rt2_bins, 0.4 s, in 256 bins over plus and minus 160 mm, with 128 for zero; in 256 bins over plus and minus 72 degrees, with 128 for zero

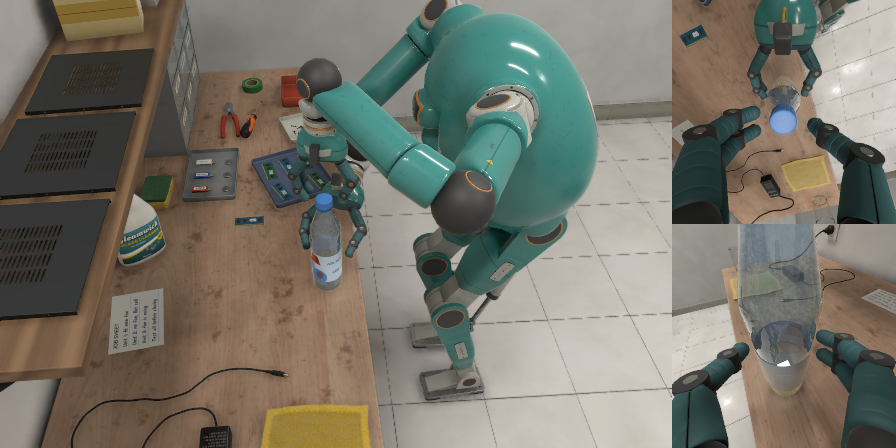R 409 297 98, 36 83 -43, 92 -39 1, 75, tips 0 -48 145, 12 43 146, -12 45 147. L 411 306 242, 0 0 -100, -91 41 0, 52, tips 0 35 146, 12 -34 147, -12 -34 147. Camera 446 1161 965, -5 -73 -68, -100 8 -2

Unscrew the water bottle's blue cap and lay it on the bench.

0 128 128 128 128 128 128 128 128 131 128 128 124 128 128 124 128 128 128 122 128 128 128 183 128 122 128 128 132 128 128 133 128
